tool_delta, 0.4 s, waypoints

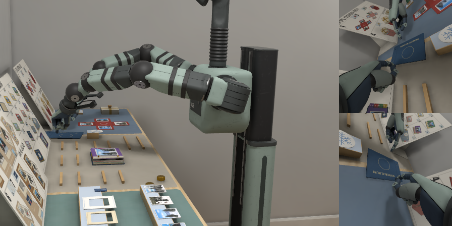R -401 439 1930, -1 100 0, -67 0 -74, 0, tips 27 66 79, 24 92 102, 4 34 54, -8 31 49. L -392 435 1710, 0 100 0, 74 0 -67, 0, tips 28 -66 79, 24 -92 102, 4 -34 54, -9 -32 49. Base. Camera 469, 1 19 98, 100 -3 0

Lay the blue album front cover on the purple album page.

R504493520t501500501i500500500m500500500r500500499 L515497523500500500500t500500501i500500500m500500500r500500500
